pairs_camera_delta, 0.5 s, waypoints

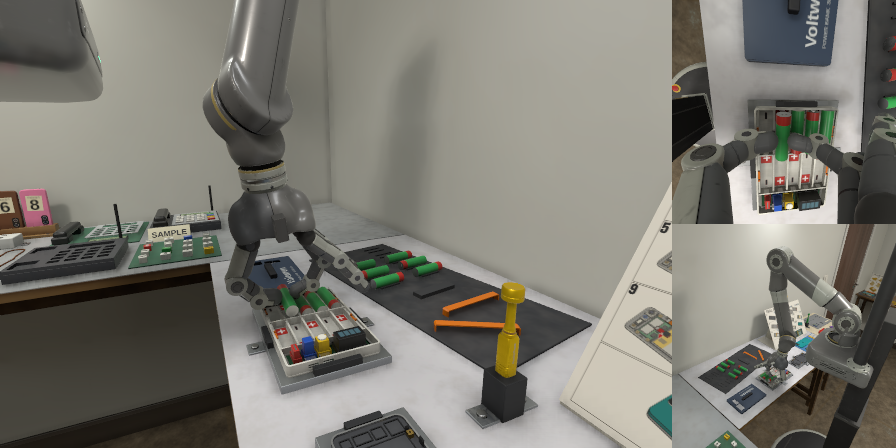R -73 111 532, 11 91 39, 92 -24 30, 11, tips 0 -19 158, 30 117 164, 0 15 160, -30 110 168. Camera 270, -3 -97 -24

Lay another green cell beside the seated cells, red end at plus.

position x=+1 y=+8 z=+1 rotation rx=-6.3 ry=+0.8 rz=-2.7 grip=-11 thumb thumb_x=+0 thumb_y=+3 thumb_z=-2 index index_x=+0 index_y=+0 index_z=+0 middle middle_x=+0 middle_y=-3 middle_z=-1 ring ring_x=+0 ring_y=+0 ring_z=+0
